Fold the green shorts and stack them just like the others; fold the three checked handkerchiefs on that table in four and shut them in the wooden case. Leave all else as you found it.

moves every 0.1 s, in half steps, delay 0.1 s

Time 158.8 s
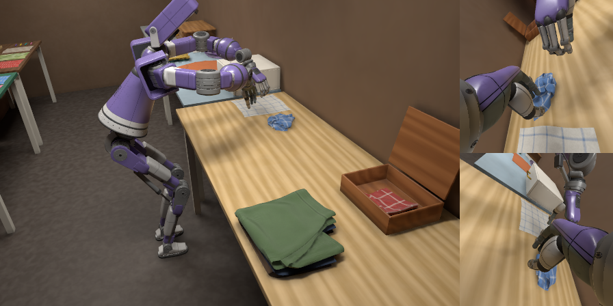C529 R511666676514599504513494599028t515525624i521568625m504569625r487569621e469606585 L527667713513599504440505580029t515475624i521432625m504431625r487431622e449607776

B499511500
B499510500
B499510500
B498510500
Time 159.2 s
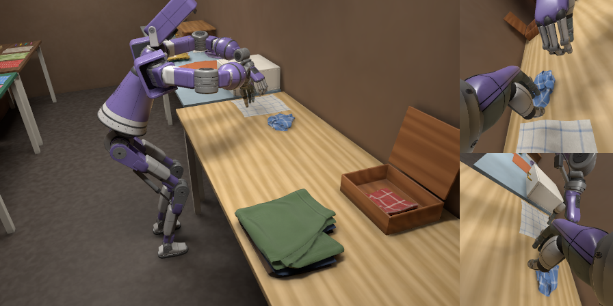C529 R509666680514599504513494599028t515525624i521568625m504569625r487569621e467606590 L525667718513599504440505580029t515475624i521432625m504431625r487431622e447607780

B498510500
B499510500
B499510500
B499509500
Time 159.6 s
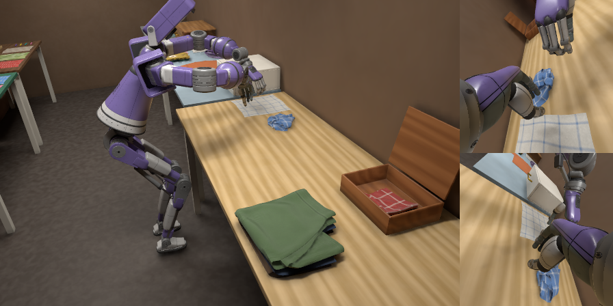C529 R507666684514599504513494599028t515525624i521568625m504569625r487569621e465606594 L523667722513599504440505580029t515475624i521432625m504431625r487431622e445607784

B499508500
B499508500
B499508500
B499507500
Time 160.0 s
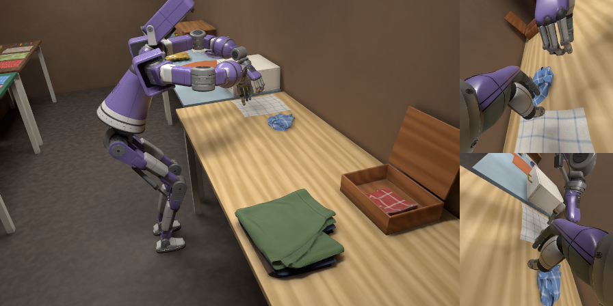C529 R505666687514599504513494599028t515525624i521568625m504569625r487569621e464606597 L521667725513599504440505580029t515475624i521432625m504431625r487431622e444607787

B499506500
B499505500
B499504500
B500503500
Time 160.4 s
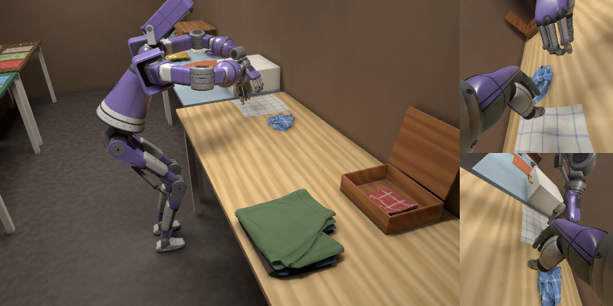C529 R504666689514599504513494599028t515525624i521568625m504569625r487569621e463606599 L520667727513599504440505580029t515475624i521432625m504431625r487431622e443607789

B500503500
hold
hold
hold
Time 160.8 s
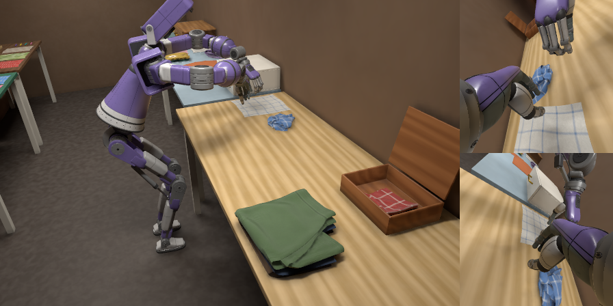C529 R504666690514599504513494599028t515525624i521568625m504569625r487569621e463606600 L520667728513599504440505580029t515475624i521432625m504431625r487431622e443607790

hold
hold
hold
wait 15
R505500511500506500500t500496500i500504500m500504500r500504500 L498500518500494500500t500505500i500495500m500495500r500495500
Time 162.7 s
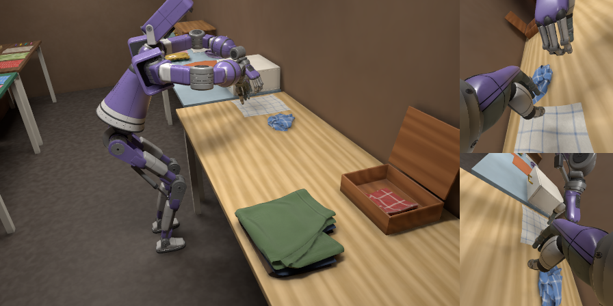C529 R504666690514599504513494599028t515525624i521568625m504569625r487569621e463606600 L520667728513599504440505580029t515475624i521432625m504431625r487431622e443607790

R513500525500514502500t500495500i500505500m500505500r500505500 L497500541498486500500
R519502538502520504500 L494500567496478502500
R524502547502526504500 L493502584496472502500m500499500
R524504549501530504500 L493504588496468502500e461486541
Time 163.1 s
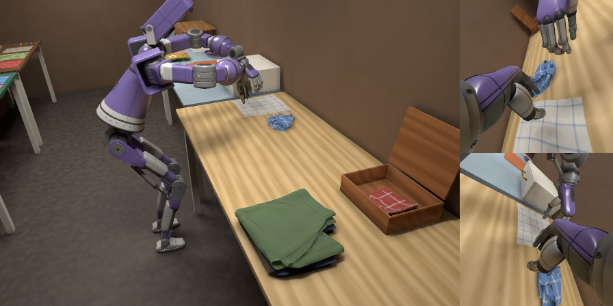C529 R507666696512599503525494597037t515521624i521573625m504573625r487574621e468604606 L519667738512599504430506571038t515480624i521427625m504426625r487427622e437606798

R526504547501530504500 L493504584496468502500e466488535
R526506547502530504500 L494504581496468502500e468490530
R526506545502530504500 L495506575496470502500
R524506543502530504500 L497504571496470502500
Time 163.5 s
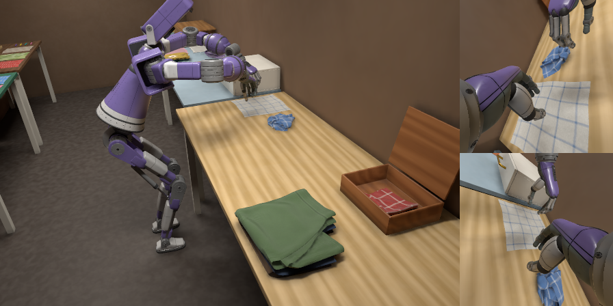C529 R513667707509600502546494588038t515520624i521573625m504573625r487574621e475603617 L518668757509600503415506552038t515480624i521427625m504426625r487426622e429604805

R523510539502532504500 L496508565496468502500
R525508539502532502500 L499506557498468502500
R525510537502530504500 L502508550498468502500
R526510533502530504500 L506508544496468502500e496494502
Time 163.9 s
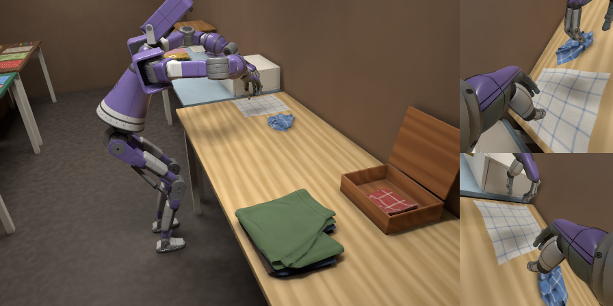C529 R518669715507600501566495575038t515520624i521573625m504573625r487574621e480605627 L517669770507600503405506530038t515480624i521427625m504426625r487426622e425604808

R528512531502530504500e516504550 L505510538496468502500
R533520536501530504500 L509516535498468502500
R540526541500528502500 L511526537499468504500
R540540543500528502500 L512538535499468504500
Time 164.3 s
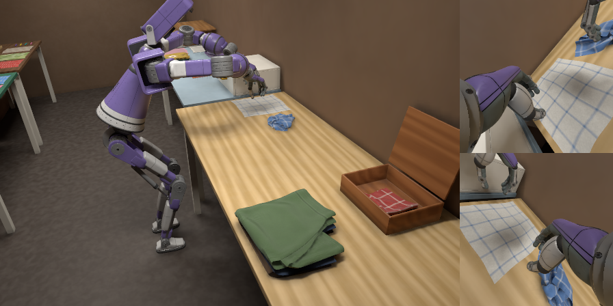C529 R525673723503600501582497558038t515520624i521573625m504573625r487574621e484607640 L519672779504600501400504505038t515480624i521427625m504426625r487426622e426605807

R539546539500528502500 L514544530498470502500
R537552534498528502500 L513552525498470502500
R536554530498526502500e501532568 L513556521498468502500e524526481
R529548521500522502500e499528555 L510550515500474502500e524520479
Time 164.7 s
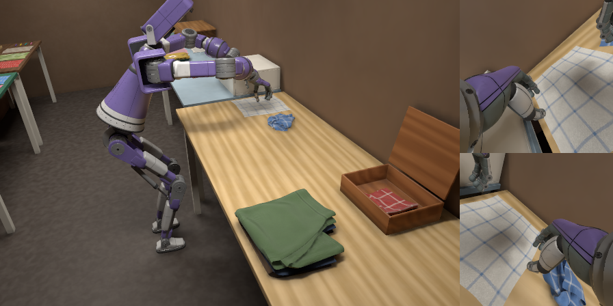C529 R534683731501600500592499539038t515520624i521573625m504573625r487574621e485614655 L522683785501600500402501482038t515480624i521427625m504426625r487426622e431610804

R522536511500516502500 L507536507500482502500
R510520503500508500500 L502518502
R502504502 L500506500500498500500
hold
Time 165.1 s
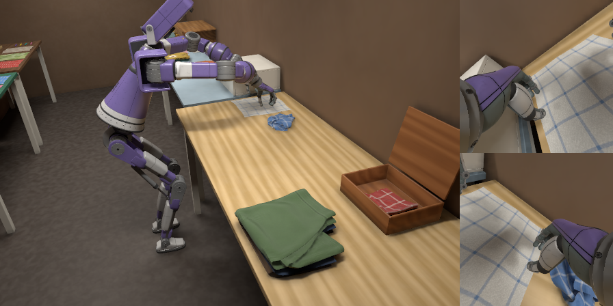C529 R538689734500600500595500530038t515520624i521573625m504573625r487574621e485618660 L523690787500600500404500471038t515480624i521427625m504426625r487426622e433612802

hold
R500506498 L500506498
R502514498 L500514498
R502524498 L501522496
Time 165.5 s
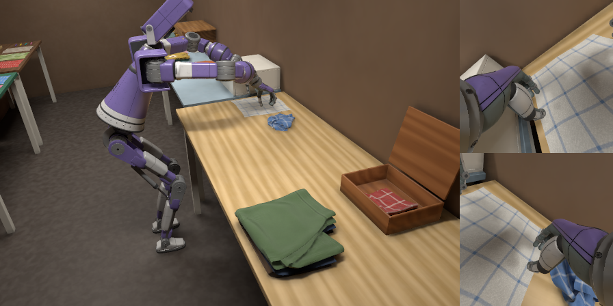C529 R538690733500600500595500530038t515520624i521573625m504573625r487574621e485619660 L523690787500600500404500471038t515480624i521427625m504426625r487426622e433613802

R502528500 L501526496
R502530500 L499530496
R500528500 L500530498
R500522500 L500524500
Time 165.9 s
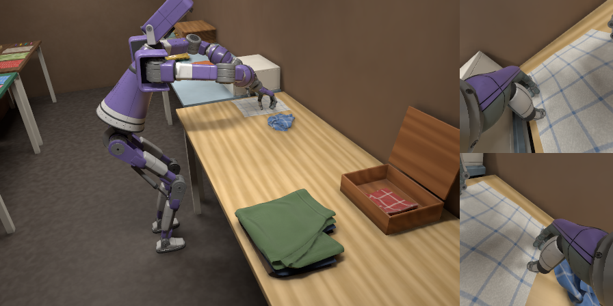C529 R538696733500600500595500530038t515520624i521573625m504573625r487574621e484622661 L523696786500600500404500471038t515480624i521427625m504426625r487426622e434617800

R500518500 L500516500
L500510498
R500506498
hold
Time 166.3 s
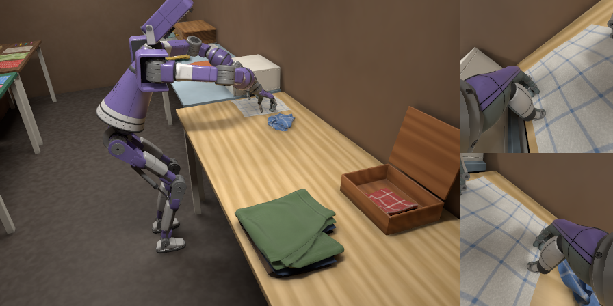C529 R538699733500600500595500530038t515520624i521573625m504573625r487574621e484624662 L523699786500600500404500471038t515480624i521427625m504427625r487426622e434619800

hold
Rt500506500i500495500m500496500r500495500 Lt500495500i500504500m500504500r500506500
hold
Ri500495500m500496500r500495500 Li500504500m500504500r500506500
Rt500505500i500495500m500496500r500495500 Lt501495500i500504500m500504500r500506500
Rt500505500i500495500m500496500r500495500 Li500504500m500504500r500506500
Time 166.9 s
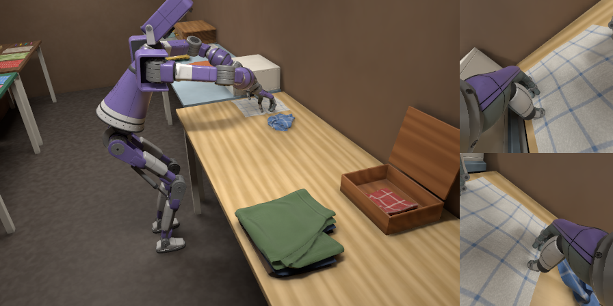C529 R538699733500600500595500530030t515524624i521568625m504569625r487569621e484624662 L523699786500600500404500471032t514477624i521431625m504431625r487433622e434618800

Rt500505500i500494500m500496500r500495500 Lt501495500i500504500m500504500r500506500
Rt500506500i500494500m500495500r500495500 Lt501494500i500504500m500504500r500506500
Rt500506500i500494500r500495500 Li500504500m500504500r500506500
Rt500506500i500494500m500495500r500495500 Lt500493499i500504500m500504500r500506500
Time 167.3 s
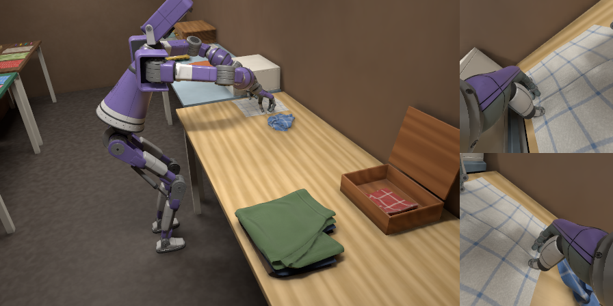C529 R538699733500600500595500530019t515528625i521561626m504564625r487562621e484624662 L523699786500600500404500471024t515474625i521435625m504436625r487441622e434618800

Rt501506499i500494499m500495500r500495500 Lt500493499i500504500m500505500r500506500
Rt501507499i500494499m500495500r500495500 Li500505500m500505500r500506500
Ri500494500m500495500r500495500 Lt500495500m500505500r500506499
Rm500495500r500495500 Li500505500m500505500r500506499
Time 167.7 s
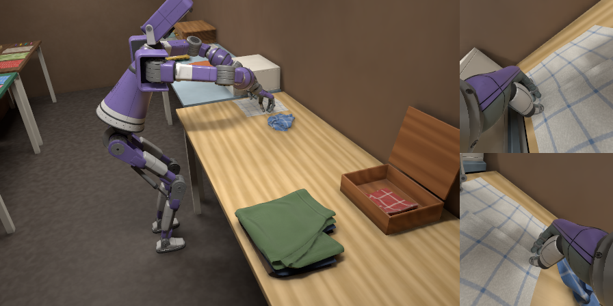C529 R538699733500600500595500530007t515534624i521554625m504558625r487556622e484624662 L523699786500600500404500471012t515468624i521441625m504441625r487448622e434619800

Rt500504500i500495500m500495500r500495500 Lt500496500i500505500m500505500
Rt500504500i500494499m500495500r500495500 Lt500495500i500505500m500505500
Rt500505500m500495500r500495500 Lt500495500i500505500m500505500
Rt500504500m500495500 Lt500495500i500505500m500505500
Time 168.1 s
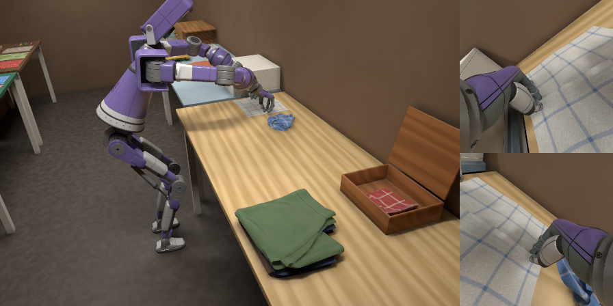C529 R538699733500600500595500530000t515537625i521551626m504552626r487550622e484624662 L523699786501600500404500471002t515464625i521446625m504447625r487453621e434618800

Rt500503499i500497499m500499499 Lt500494500i500506499m500505500
Rt501516494i499490496m501495497 Lt500493500i500506499
Rt503528489i498484493m501492496 Lt501491497i500506498m501503498
Rt504536483i497479490m501489495 Lt502478491i499513495m501507496
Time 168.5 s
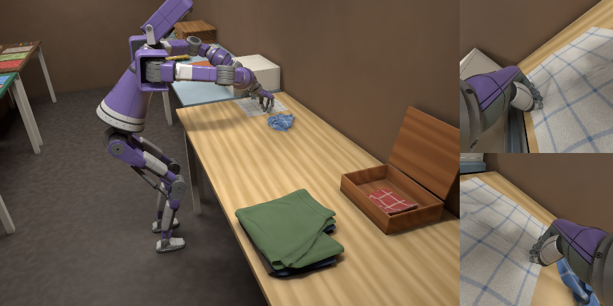C529 R538699733500600500595500530000t515536625i522549625m504551625r487547622e484624662 L523698786501600500404500471000t515463626i521450626m503450626r487453621e434618800

Lt504467484i498518491m501511494
Lt504467483i497518491m501510495
Lt505470485
hold
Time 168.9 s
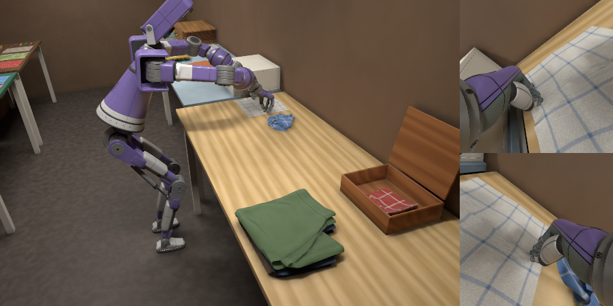C529 R538699734500600500595500530000t513539624i521548625m504550626r487547622e484624662 L523699785500600500404500471000t513453623i522452625m503454624r487453621e435619800

hold
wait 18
R501500496 L499498504
R501494496 L499492504
R502484498e501484496 L500482500
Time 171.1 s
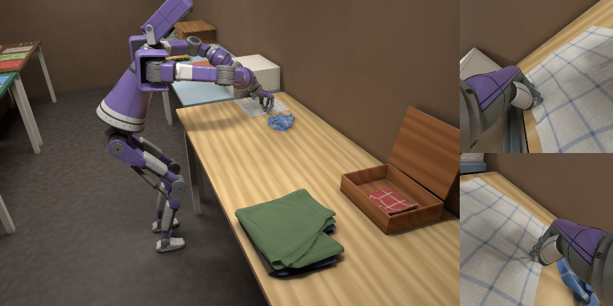C529 R538699733500600500595500530000t513539624i521546624m504550626r487547622e484623661 L523699786500600500404500471000t513453623i522452625m503454624r487453621e434618800

R500474500e504478498 L500476498
R500472500 L500472500
R500474500 L500474502
R500478502 L500478500t502505502i499497501m501496501r500496500e498482502
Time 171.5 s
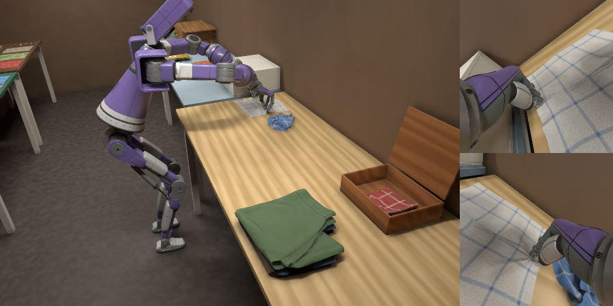C529 R538693733500600500595500530000t513539624i521546624m504550626r487547622e485619660 L523693786500600500404500470000t513453623i522452625m503454624r487453621e433615802

R500484500 L500486500e500484500
R500492500 L502492500i499499500
Lt502492497i499507497m501501499
L500500500
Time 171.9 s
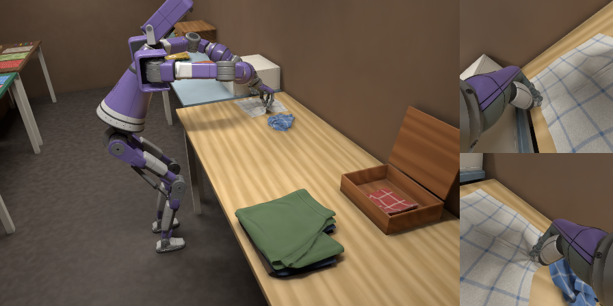C529 R538691733500600500595500530000t513539624i521546624m504550626r487547622e485618660 L523691786500600500404500471000t514456624i521448626m504451625r487449621e433613802

Lt502494498i499505498m500500499
Lt501500499i500502499m500499500
hold
hold
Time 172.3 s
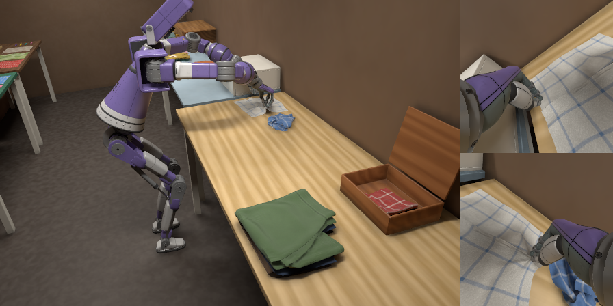C529 R538691733500600500595500530000t513539624i521546624m504550626r487547622e485618660 L523691786500600500404500471000t514455623i522448626m504450625r487449621e433613802

hold
L500502498t500502500i500499500m499497501r500498501
L499502496t500512501i501491501m499488501r500491501
L499504494t500521501i501482501m499482502r500483501
L499504494t500521501i500482501m500482501r501486500
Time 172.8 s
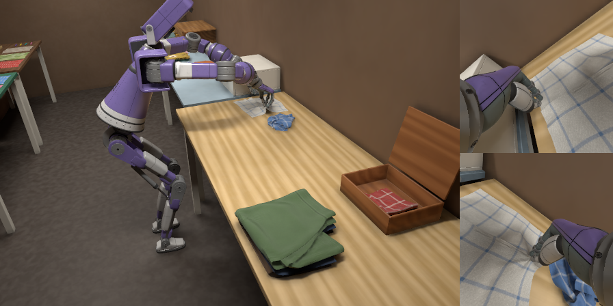C529 R538691733500600500595500530000t513539624i521546624m504550626r487547622e485618660 L523691785500600500404500471003t514462623i523443626m503443625r487444622e434613801

L499504494t500513500i499488499m501488500r501492499
L501504494r500493499
L501506492
L499506492
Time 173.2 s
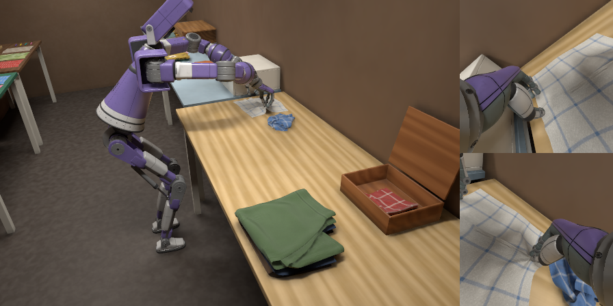C529 R538691733500600500595500530000t513539624i521546624m504550626r487547622e485618660 L523692784500600500404500471035t514478624i522428626m504428626r488430621e434614801

L499504494r500499500
L499504494t501499501i499501500
L499504494
hold
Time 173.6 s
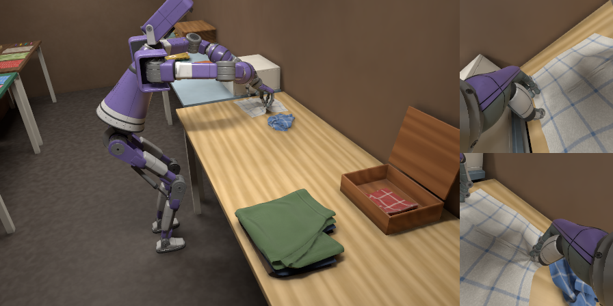C529 R538691733500600500595500530000t513539624i521546624m504550626r487547622e485618660 L523693782500600500404500471035t515478624i521428625m504428626r488428621e434614800

hold
hold
L500504498
L500508498
L500514498
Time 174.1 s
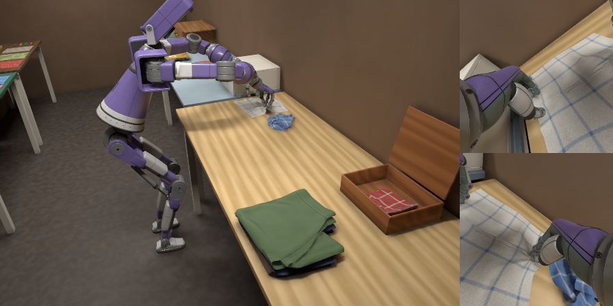C529 R538691733500600500595500530000t513539624i521546624m504550626r487547622e485618660 L522694782500600500404500471034t515478625i521429625m504428626r488428621e435615800

L500518498
L500520498
L502518498
L502514500
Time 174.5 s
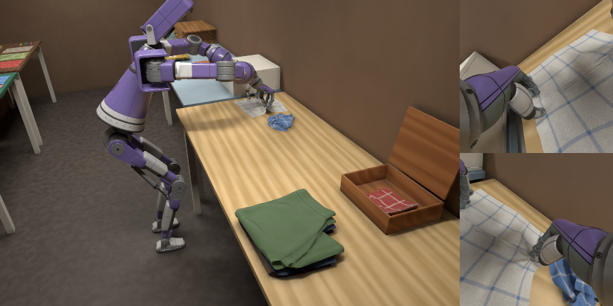C529 R538691733500600500595500530000t513539624i521546624m504550626r487547622e485618660 L522697782500600500404500471034t515478625i521429625m504428626r488428621e435618799

L500510500
hold
L498504500
hold
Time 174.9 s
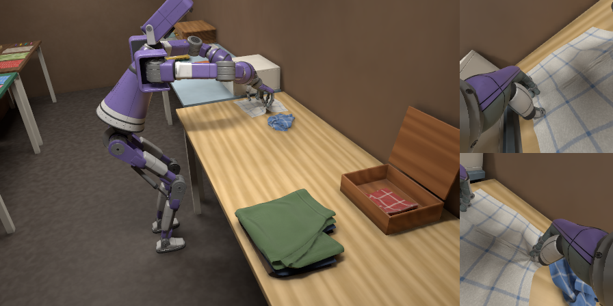C529 R538691733500600500595500530000t513539624i521546624m504550626r487547622e485618660 L523699781500600500404500471034t515478625i521429625m504428626r488428621e435618799

Lm500501500
Lt500497500i500503500m500503500r500502500
Lt500494500i500505500m500506500r500504500
L498504500500500498500i500505500r500504500
Lt500494500i500505500m500506500r500504500
Lt500494500i500505500m500506500r500504500
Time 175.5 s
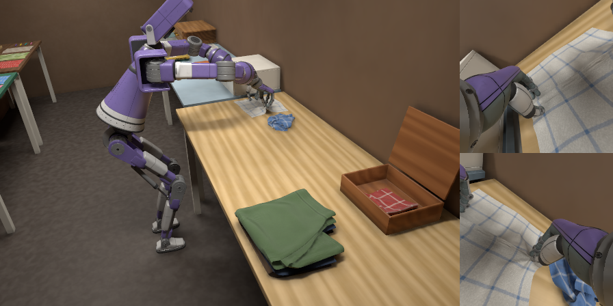C529 R538691733500600500595500530000t513539624i521546624m504550626r487547622e485618660 L523699781501600500404501471023t515473625i521434626m504434626r488432621e435618800

Li500505500m500506500r500504500
Lt500495500i500506500m500506500r500504500
Lt500494500i500506500m500506500r500504500
Lt500494500i500506500m500506500r500504500
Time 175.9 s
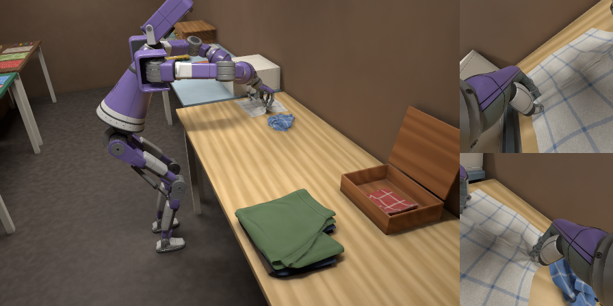C529 R538691733500600500595500530000t513539624i521545624m504550626r487547622e485618660 L523699781501600500404501471011t515468625i521441626m504442626r488437621e435618800

Lt500493500i500506500m500506500r500504500
Lt500493500i500506500m500506500r500504500
Lt500493499i500506499m500506499r500504500
Lt500492499i500507498m500506499r500504500
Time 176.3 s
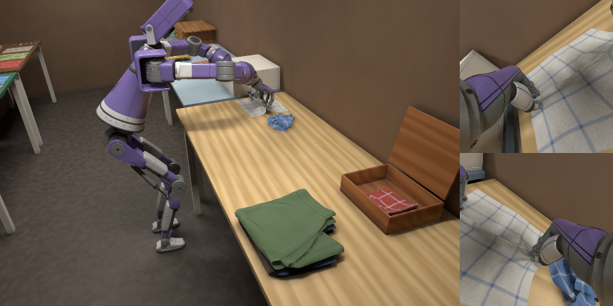C529 R538691733500600500595500530000t513539624i521545624m504550626r487547622e485618660 L523698781501600500404501471000t515462626i521447626m504449626r488442621e435618800

Lt501491497i500505498m500503498r500506500
Lt502479492i499512496m501506497r500510500
Lt504467485i498519492m501510495
Lt504464482i497522490m501511494
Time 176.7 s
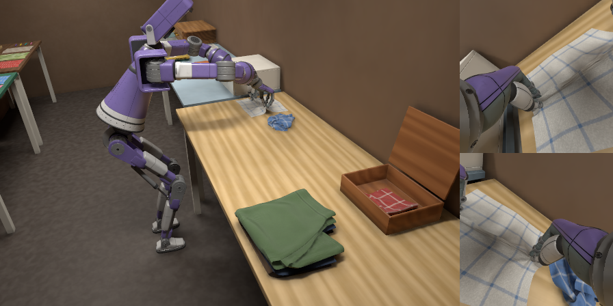C529 R538691733500600500595500530000t513539624i521545624m504550626r487547622e485618660 L523699781501600500404501471000t515461625i521447626m503450626r487452622e435618800

hold
hold
hold
hold
